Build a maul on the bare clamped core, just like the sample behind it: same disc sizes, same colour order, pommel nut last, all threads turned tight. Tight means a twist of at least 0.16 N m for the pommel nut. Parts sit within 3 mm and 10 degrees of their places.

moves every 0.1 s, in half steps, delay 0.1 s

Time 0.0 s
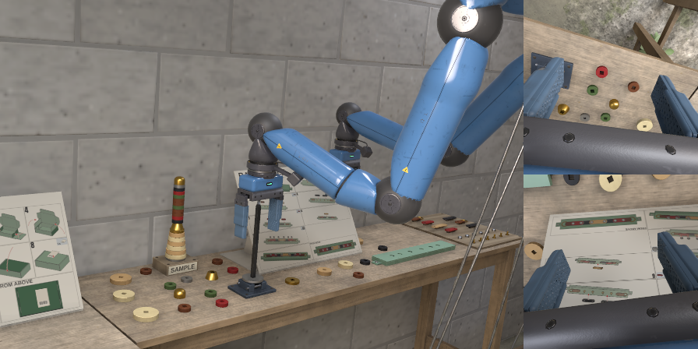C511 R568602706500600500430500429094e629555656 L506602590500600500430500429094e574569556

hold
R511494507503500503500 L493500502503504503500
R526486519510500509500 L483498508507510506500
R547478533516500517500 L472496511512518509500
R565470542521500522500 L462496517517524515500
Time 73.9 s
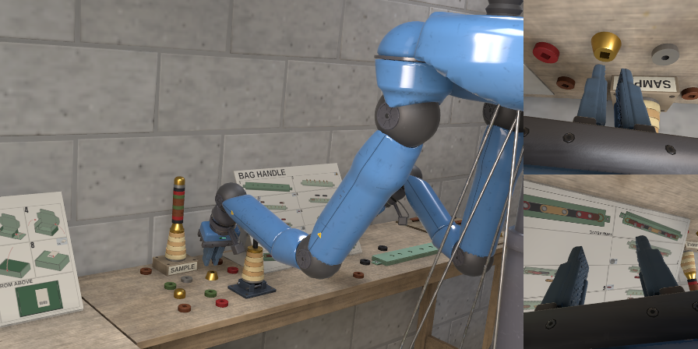C511 R574625696435574517475500403052e639615619 L477643651479588543409499458015e540604565

R515502514501500498500
hold
hold
hold
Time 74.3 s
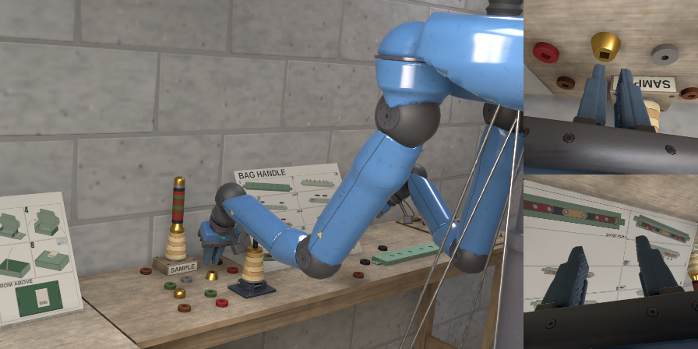C511 R577625700435574517475500403052e639614621 L477643651479588543409499458015e540604565

R500498500
L500502500502500499500
L498508501506500487500
L495516505511500476500
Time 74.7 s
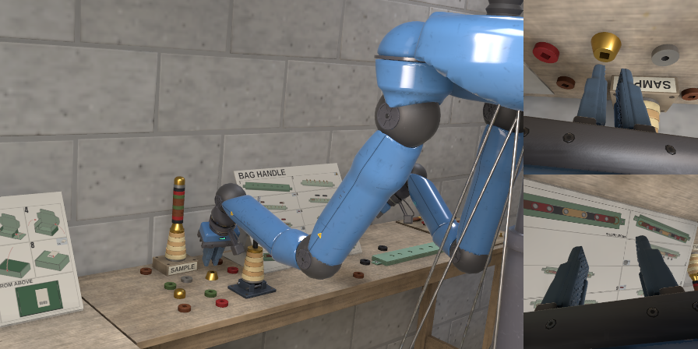C511 R577625700435574517475500403052e639614621 L477644651481587545409501458015e540604565

L494518507514500471500
L494518507514500471500
L497514505512498472500
L497512503511500476500
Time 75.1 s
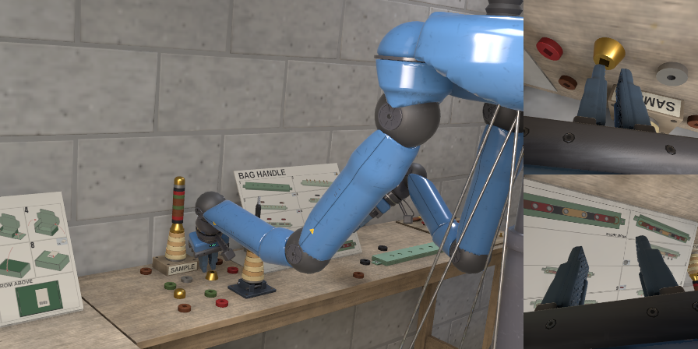C511 R577625700435574517475500403052e639614621 L476648653499585553412525459015e534601565

L499510502508500486500
L500506500503500495500
L499504498499500502500
L497500497496500509500
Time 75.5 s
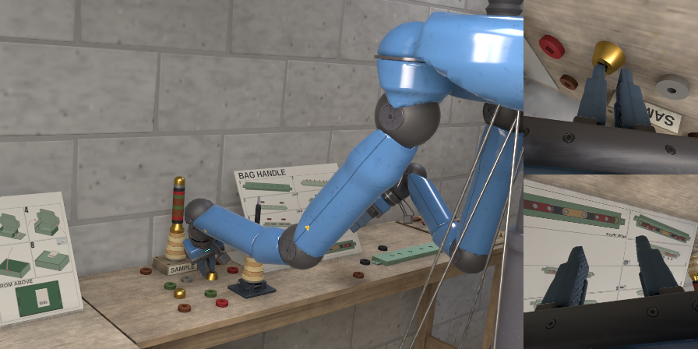C511 R577625700435574517475500403052e639614621 L475650653507582557415535460015e530600565

L496498499492500514500
L496496499491500518500
L498498499493500519500
L500498500493500519500
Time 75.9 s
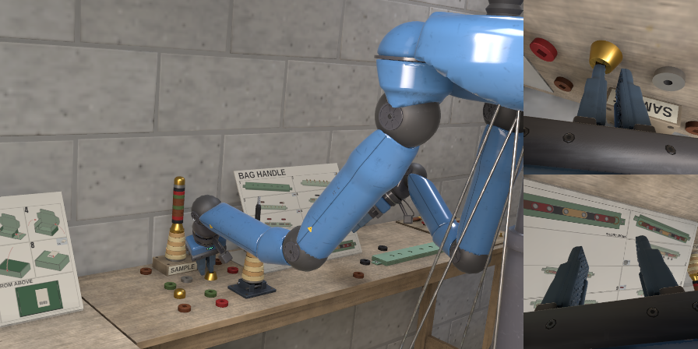C511 R577625700435574517475500403052e639614621 L475649653497585552412522459015e532601566

L499498498491500518500
L500498500491500518500
L500500500491500518500
L500500500493500517500
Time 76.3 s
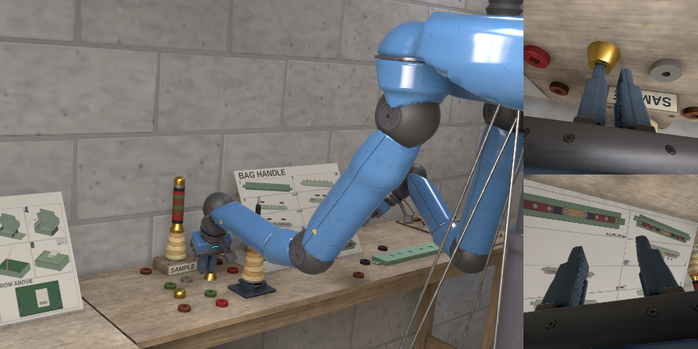C511 R577625700435574517475500403052e639614621 L474649653485587546410507458015e536602566

L500500500495500511500
L501502498
L500502500499500502500
hold
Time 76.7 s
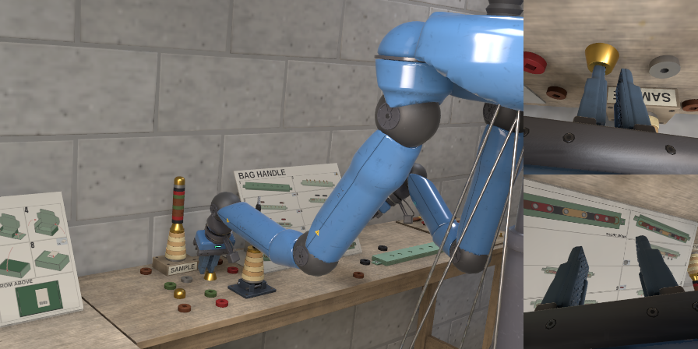C511 R577625700435574517475500403052e639614621 L474649652479588544409500458015e538603566

L500500500
L500498500500500500492
hold
hold
hold
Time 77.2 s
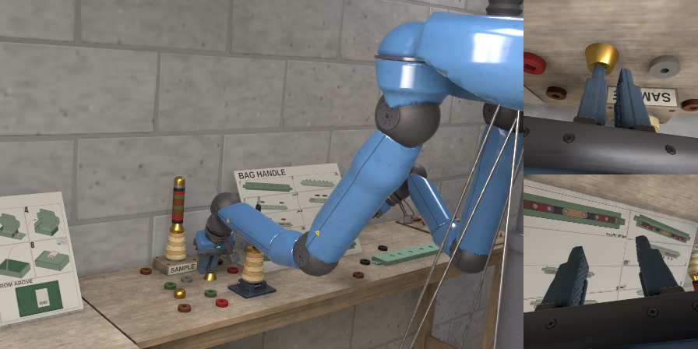C511 R577625700435574517475500403052e639614621 L474650653479588544409499458014e538603566

hold
hold
hold
L501500498500500500497
hold
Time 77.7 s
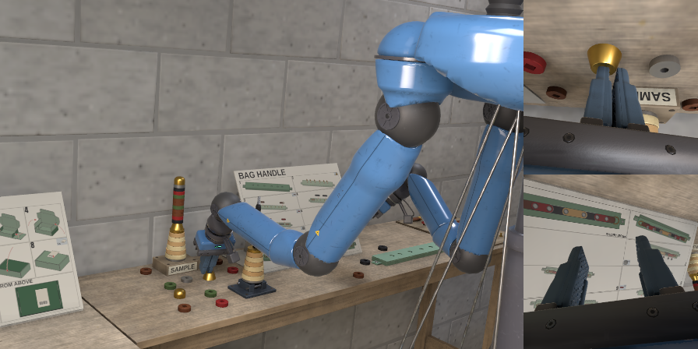C511 R577625700435574517475500403052e639614621 L474649653479587544409499458007e538603566

hold
hold
L500480492
L502462478
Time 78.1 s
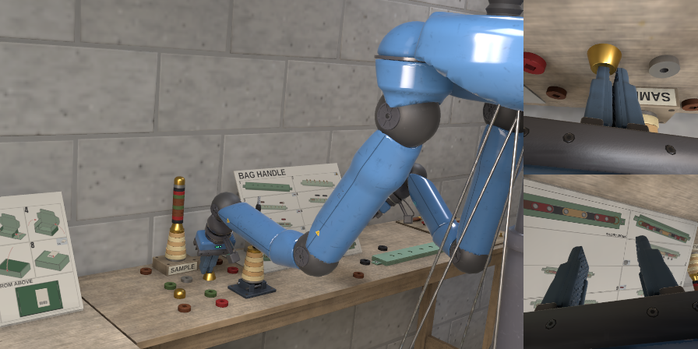C511 R577625700435574517475500403052e639614621 L474649652479588543409499458006e538603566

L504462447500498500500
L508476415500496500500
L508486401501494498500
L507492403501494498500
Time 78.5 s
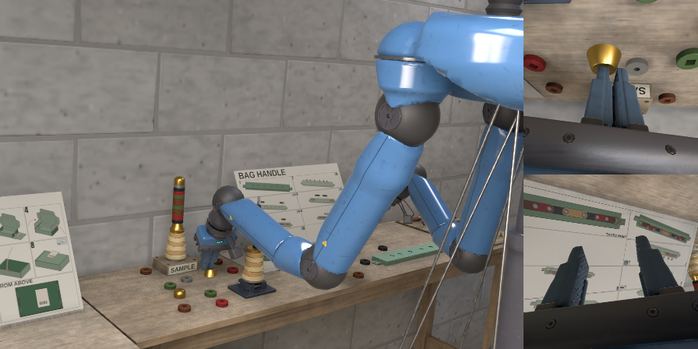C511 R577625700435574517475500403052e639614621 L476642639478587543410499456006e542607558

L506496423500496500500
L503500449
L501500473
hold
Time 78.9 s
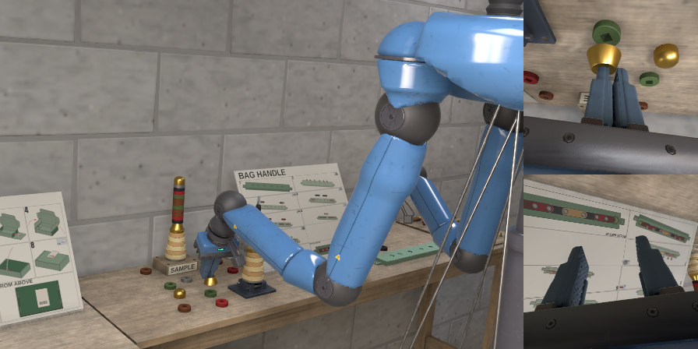C511 R577625700435574517475500403052e639614621 L477642624477587543411500454006e548612548

hold
hold
L500512500
L502522501
L502522499
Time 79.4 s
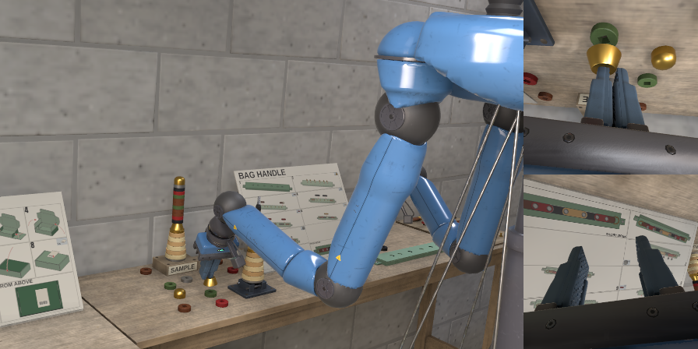C511 R577625700435574517475500403052e639614621 L477643624477588543411500454006e548612548

L501518498
L500510500
L500506500500498500508
hold
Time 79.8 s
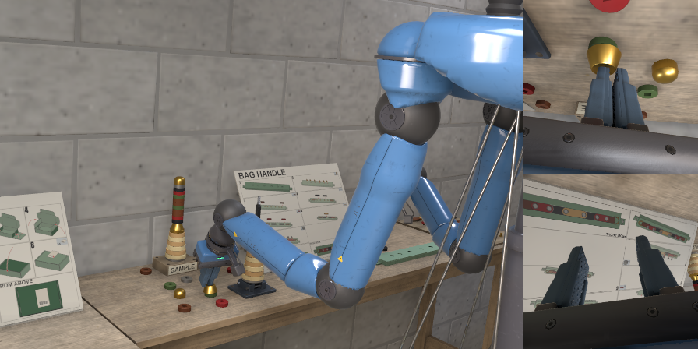C511 R577625700435574517475500403052e639614621 L477647623477588543411500454006e549612547

hold
hold
L500498500
L500490500
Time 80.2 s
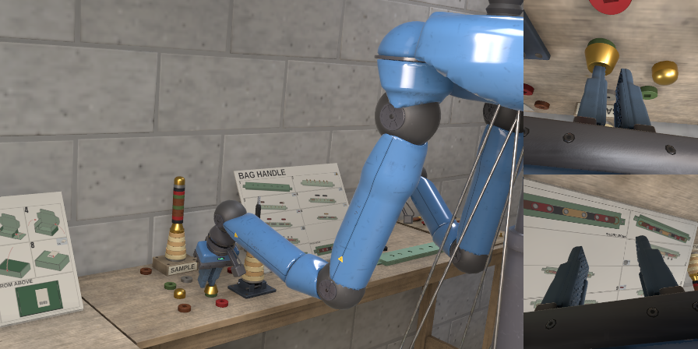C511 R577625700435574517475500403052e639614621 L477647623477588543412500453014e549612547

L500482500502500501536
L504482499509502504500
L511486497518504509500
L514490495524504512500
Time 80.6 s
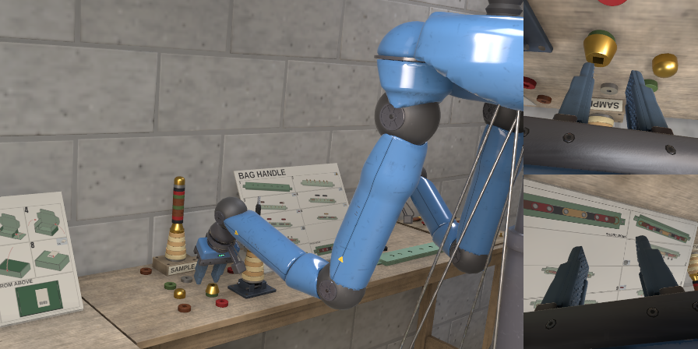C511 R577625700435574517475500403052e639614621 L477644623476586545412500453043e550613546

L512490495524504512500
L512490495524504512500
L511490497522504510500
L507494498513502506500
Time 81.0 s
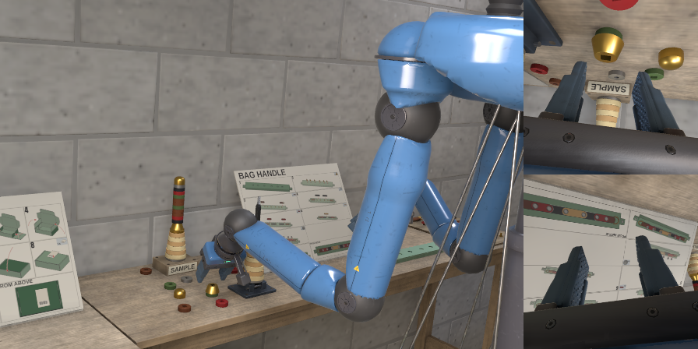C511 R577625700435574517475500403052e639614621 L480642622470574560410499456050e558615538

L502496501
hold
hold
hold
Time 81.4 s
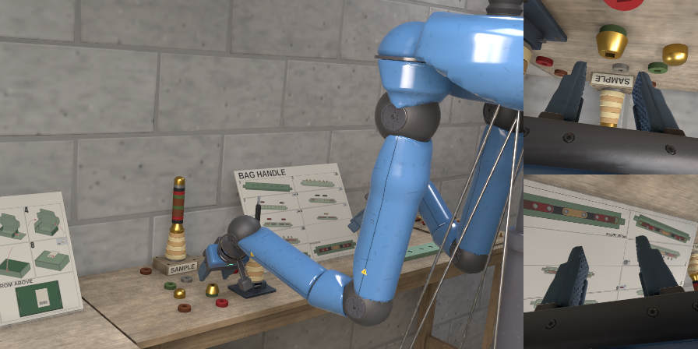C511 R577625700435574517475500403052e639614621 L481641622469570565410500457050e561615536

hold
L500518506
L499536510
L499538512
L499530510
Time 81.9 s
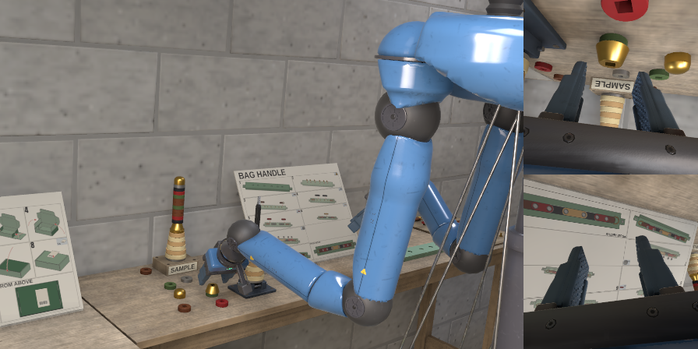C511 R577625700435574517475500403052e639614621 L481645623469570564410500457050e561615536

L500520506
L501512504
hold
hold
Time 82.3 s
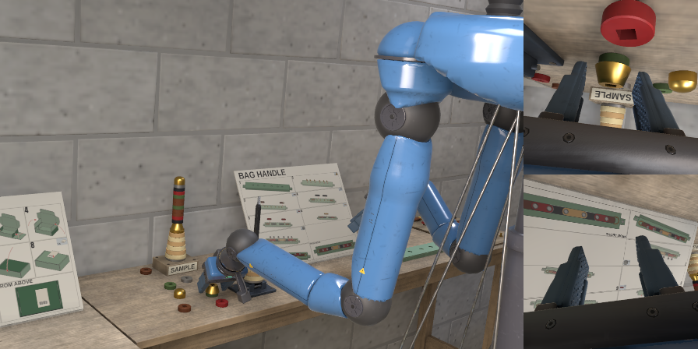C511 R577625700435574517475500403052e639614621 L481650625469570564410500457050e560615537

L499500498502500501480
hold
L500500500500500500500
hold
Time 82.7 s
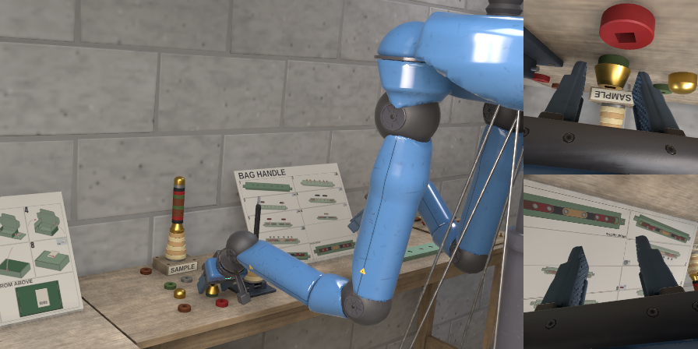C511 R577625700435574517475500403052e639614621 L481650625469569565410500457050e561615536

hold
hold
hold
hold
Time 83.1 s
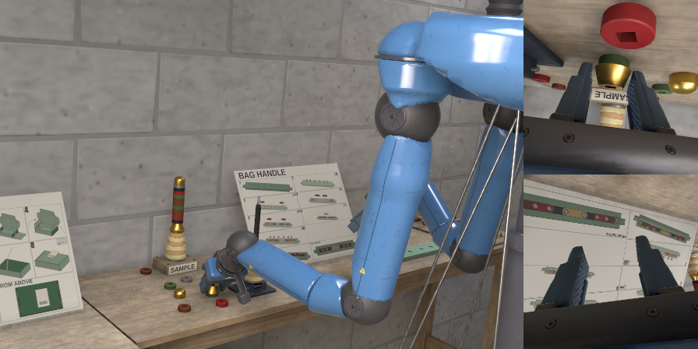C511 R577625700435574517475500403052e639614621 L481650625469569565410500457035e560615536

hold
hold
L501500498500500500495
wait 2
L500500500
hold
L500496500
L504478499
L508452500
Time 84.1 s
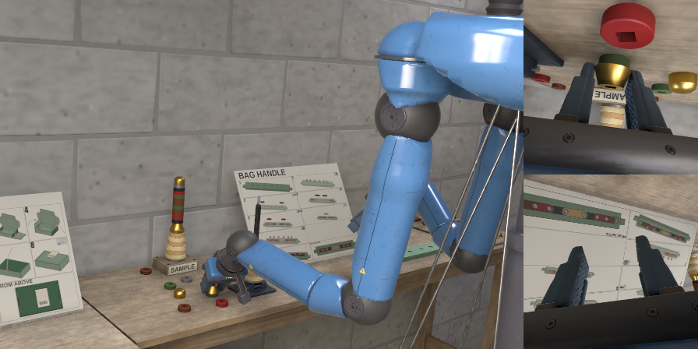C511 R577625700435574517475500403052e639614621 L481650625469570565410500457035e561615536

L521430499500498500500
L532416496500496500500
L538410496500496500500
L540410496500496500500
